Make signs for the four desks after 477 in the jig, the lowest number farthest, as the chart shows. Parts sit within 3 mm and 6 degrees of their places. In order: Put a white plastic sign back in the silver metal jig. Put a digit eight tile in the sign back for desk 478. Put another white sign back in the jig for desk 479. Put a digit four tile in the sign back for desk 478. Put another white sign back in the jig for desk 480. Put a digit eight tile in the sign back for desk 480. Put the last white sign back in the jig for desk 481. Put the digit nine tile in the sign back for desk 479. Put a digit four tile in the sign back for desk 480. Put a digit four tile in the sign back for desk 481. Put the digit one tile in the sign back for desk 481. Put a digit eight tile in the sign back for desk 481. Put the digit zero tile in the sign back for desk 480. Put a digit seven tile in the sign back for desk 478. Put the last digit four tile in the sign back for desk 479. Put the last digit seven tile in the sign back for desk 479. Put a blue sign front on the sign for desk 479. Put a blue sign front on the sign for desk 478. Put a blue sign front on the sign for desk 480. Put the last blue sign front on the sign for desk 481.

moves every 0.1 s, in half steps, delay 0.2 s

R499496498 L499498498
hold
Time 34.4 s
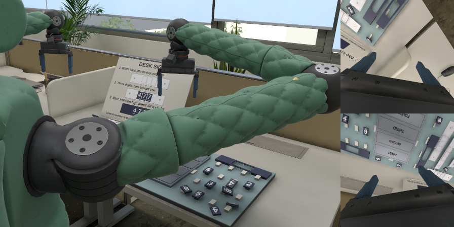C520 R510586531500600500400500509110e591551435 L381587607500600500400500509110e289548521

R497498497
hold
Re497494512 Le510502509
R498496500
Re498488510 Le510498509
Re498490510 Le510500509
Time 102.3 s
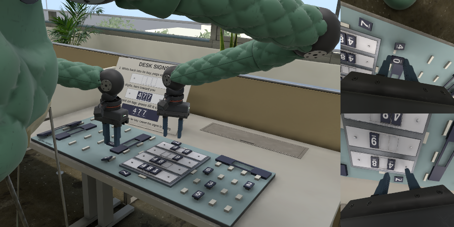C520 R509626537500600499406500535042e584520449 L459626510499600500408499539033e335552521

R510502527500522500500 L573498471500432498500e573548473
R504504509502510500500 L571496473502434499500e575542472
R500502502 L573496473502432500500e578542469
R498500500500500498500 L573498471500432500500e579544465
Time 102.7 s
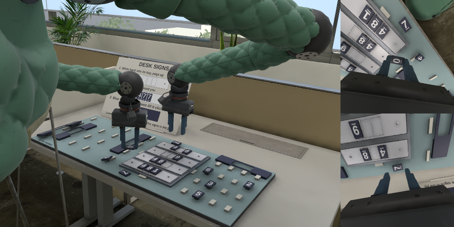C520 R512627544499600499414500552042e582521452 L475626505500600500400500492033e350561515

L575498474500432498500e578542462
L574498476502434499500
L572500475502434499500
L559508478500444500500
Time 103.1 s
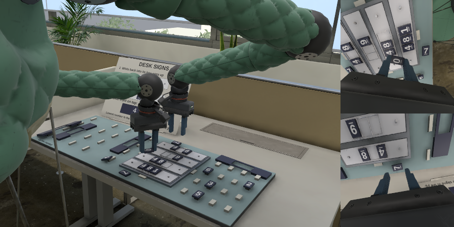C520 R512628545500600500415500552042e582521453 L493626499499600500419500441033e365570507

L546518481500456500500
L532520488502468499500e540516473
L518516492502480499500
L507510496
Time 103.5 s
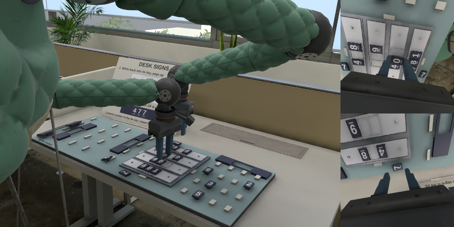C520 R512628544500600500414500552042e582521453 L502630496499600500439499421033e376577499

L501506496
hold
hold
hold
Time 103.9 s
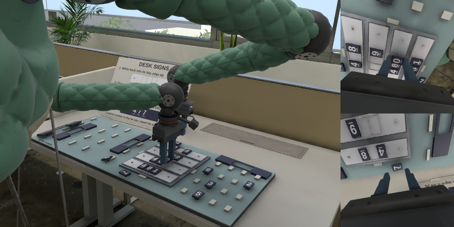C520 R512628545500600500414500552042e582521453 L503632496500600500442500419033e377577498

L498506500
L498514500
L499516498
L499510498
L499504498
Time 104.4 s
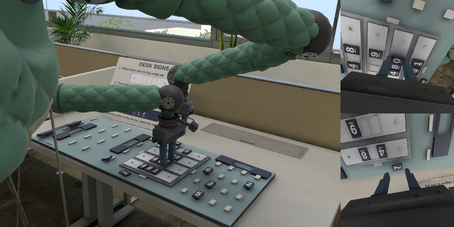C520 R512628544500600500414500552042e582521453 L503635496500600500442500419033e377578498

L498500500500500500510
L498498500500500500506
hold
L499498498
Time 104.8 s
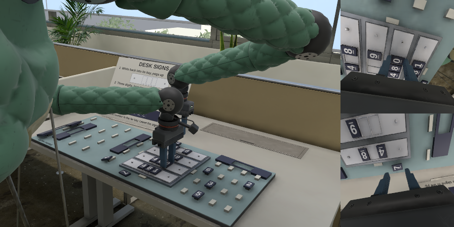C520 R512628544500600500414500552042e582521453 L503635496500600500442500419037e377579497

R499496498 L499496498
R499490498 L499484498
R499484498 L494470499500498500491
L479456503497498495500e484490514
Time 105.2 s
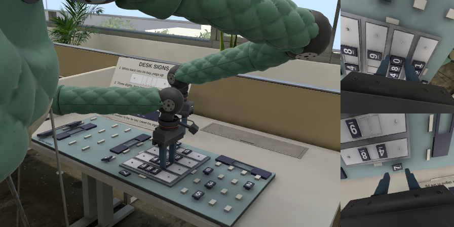C520 R512627544500600500414500552042e582521453 L503635496500600500442500419039e377579497

L457452507494498492500e454494519
R496496499 L419462516491496487500e409508516
L389478523488492482500e369522503
L371490527485490478500e347524492
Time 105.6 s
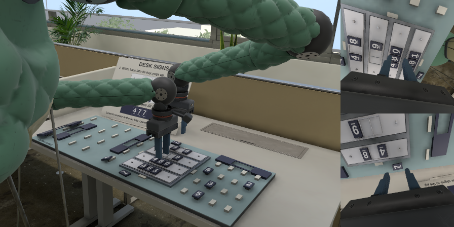C520 R512626544500600500414500552042e582521453 L495626498505600497444500417030e365578501

L369494526485492478500e346522481
L369498526487492478500e346516473
L374500525487492478500e350510466
R500500498 L391498524488492481500e375504466
